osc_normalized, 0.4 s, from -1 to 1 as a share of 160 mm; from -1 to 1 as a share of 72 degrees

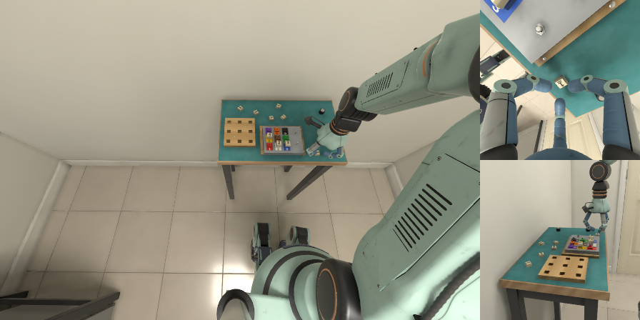R 377 -44 825, -1 0 -100, 49 -87 -1, 28, tips 0 -22 132, 19 11 133, -19 11 132. Base. Camera 36 216 1429, 41 5 -91, 11 -99 0

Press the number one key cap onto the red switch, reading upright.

[-0.003, -0.004, -0.018, 0.000, 0.000, 0.000, 0.60, 0.000, 0.000, 0.000, 0.000, 0.000, 0.000, 0.000, 0.000, 0.000, 0.000, 0.000, 0.000]
